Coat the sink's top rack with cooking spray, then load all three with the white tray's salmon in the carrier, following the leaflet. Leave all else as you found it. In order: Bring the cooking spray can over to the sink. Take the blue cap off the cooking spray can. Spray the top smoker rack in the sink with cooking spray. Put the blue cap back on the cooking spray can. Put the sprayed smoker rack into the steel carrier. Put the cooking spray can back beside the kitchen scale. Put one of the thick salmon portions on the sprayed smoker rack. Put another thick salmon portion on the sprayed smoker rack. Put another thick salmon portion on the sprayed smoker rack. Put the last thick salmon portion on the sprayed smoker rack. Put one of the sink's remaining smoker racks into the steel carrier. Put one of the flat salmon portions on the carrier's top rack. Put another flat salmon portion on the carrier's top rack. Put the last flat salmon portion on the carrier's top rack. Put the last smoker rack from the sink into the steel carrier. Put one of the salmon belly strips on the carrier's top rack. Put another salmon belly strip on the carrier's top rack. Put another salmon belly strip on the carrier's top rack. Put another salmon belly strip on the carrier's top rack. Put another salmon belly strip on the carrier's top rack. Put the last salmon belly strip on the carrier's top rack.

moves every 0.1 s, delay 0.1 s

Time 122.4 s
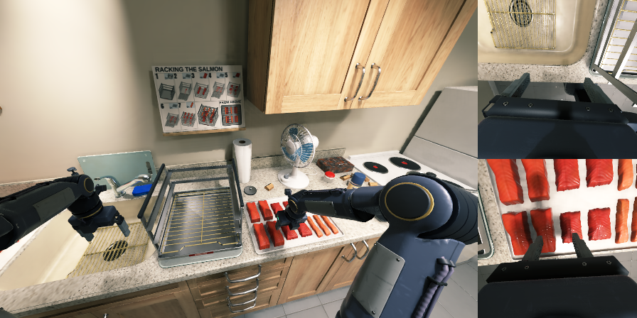C532 R551657362496597526599500517059e576547293 L384632334500600501599500515110e409546264 E492532

hold
hold
R501500499
R502500499
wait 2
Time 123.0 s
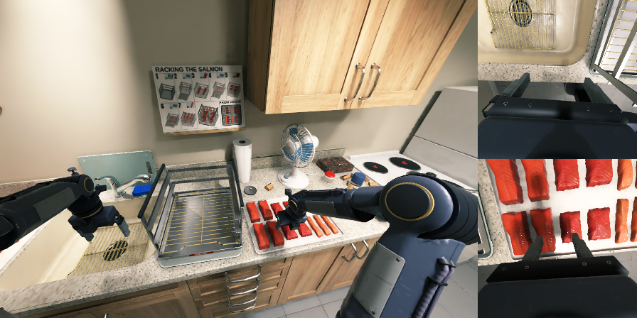C532 R552657362496597526599500517059e576547293 L384632334500600501599500515110e409546264 E492532

hold
B500504500
B500517499
B500532498
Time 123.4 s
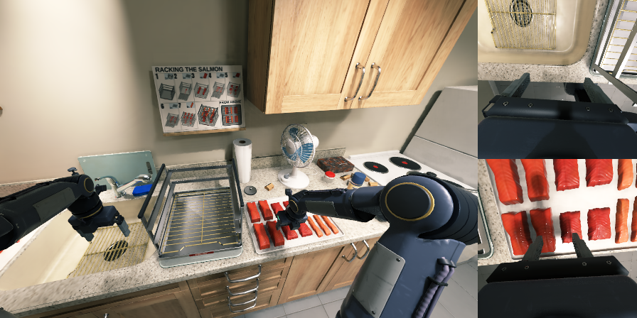C532 R551657362495597526599500517059e575547293 L384632334500600501599500515110e409546264 E492532

B499544498
B499548499
B499542499
B500531499
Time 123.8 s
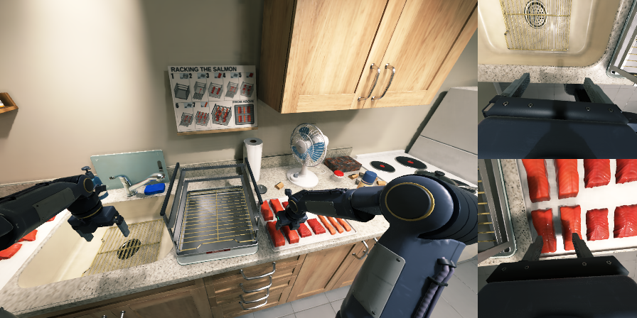C532 R552657362496596526599500517059e579547294 L385633334501600501599499515110e413546265 E492532

B500515499
hold
hold
hold
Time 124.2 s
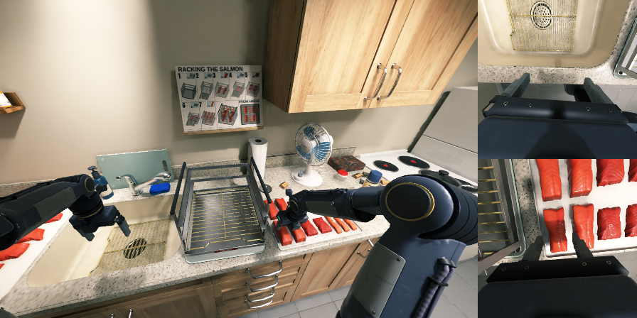C532 R552657362496597526599500517059e576547293 L385632334500600501599500514110e409546264 E492532

hold
hold
hold
hold
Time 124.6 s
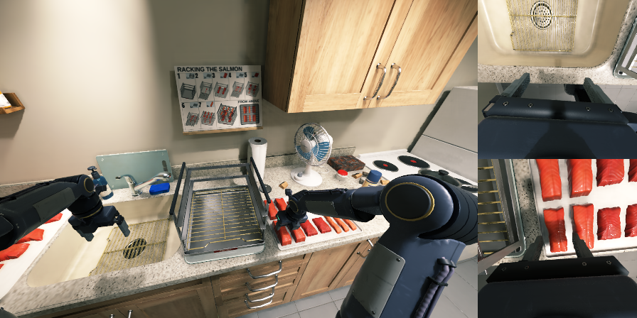C532 R552657362496597526599500517059e576547293 L384632334500600501599500515110e409546264 E492532

hold
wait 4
R498508503500498500500
R496516507500496500500
R497518507500497500500
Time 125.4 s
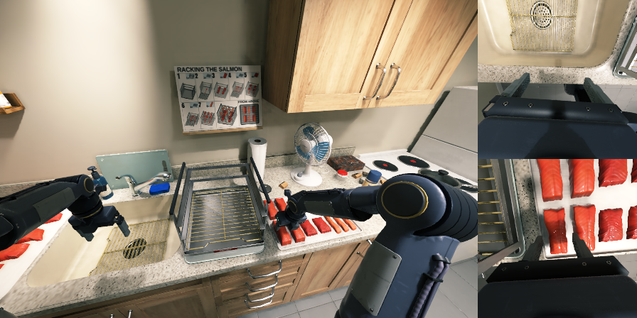C532 R551660363495597525598500519059e576548295 L384632334500600501599500515110e409546264 E492532

R499517505
R499514503
R499511502
R500506501
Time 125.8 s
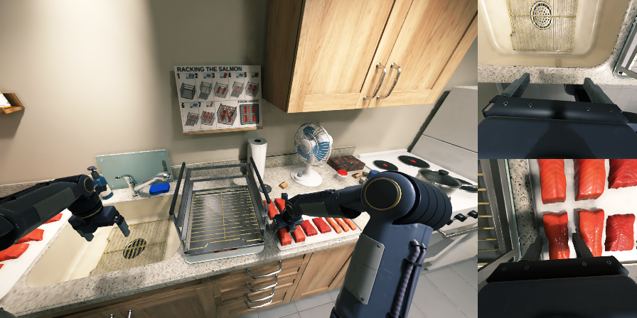C532 R550667365495597525598500521059e575552302 L384632334500600501599500515110e409546264 E492532

hold
hold
R500499499500500500494
hold
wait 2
